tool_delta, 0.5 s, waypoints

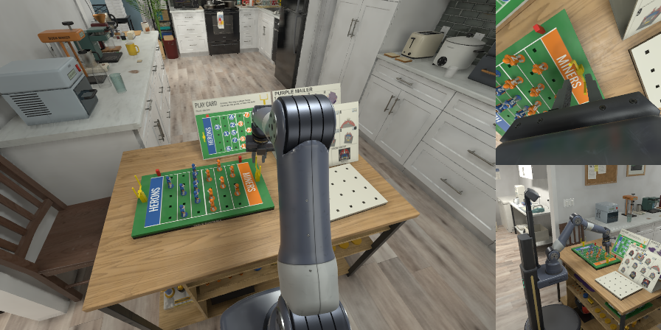R 45 568 629, -3 99 14, 100 2 7, 29. Base. Head -14 44. Camera 726, 0 69 72, 100 0 0

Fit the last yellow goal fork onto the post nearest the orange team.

R510499409495486546531
